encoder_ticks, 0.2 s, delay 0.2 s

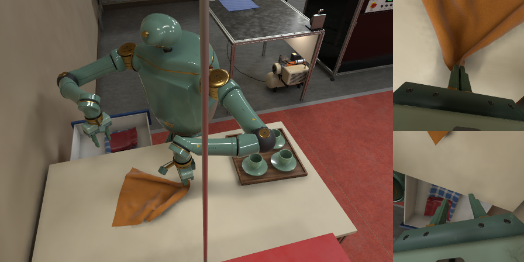R joints 90 36 -75 114 127 -125 40, 461 -132 908, 1 0 -100, 98 -19 0, 48. L joints 83 63 -80 124 114 -108 56, 421 270 846, -1 -1 -100, -63 -77 1, 2. Torso joints 239. Base. Camera 957 684 1774, -61 -39 -69, -53 85 -2
3074,2457,1189,3340,3496,627,2505,48,2991,2764,1141,3458,3349,816,2682,2,239,0,0,2048

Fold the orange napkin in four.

3073,2457,1190,3341,3496,628,2506,48,2992,2763,1141,3458,3350,815,2683,0,239,0,0,2059
